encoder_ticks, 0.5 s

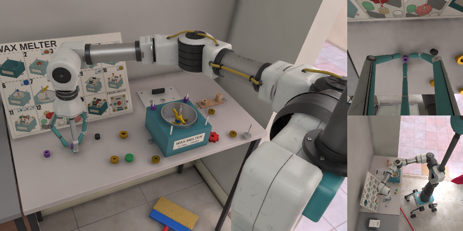R joints 85 11 -93 58 -95 81 9, 635 34 16, 0 0 -100, -79 -62 0, 29, tips 0 -21 200, 18 11 200, -18 10 199. Torso joints 316. Base. Camera 0 390 753, 45 -63 -64, -74 -66 13
3015,2178,986,2711,969,2971,2154,29,0,-21,200,18,11,200,-18,10,199,316,0,0,2048

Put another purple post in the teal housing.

3015,2179,986,2712,969,2970,2154,15,0,-11,200,11,7,200,-12,7,199,316,0,0,2048
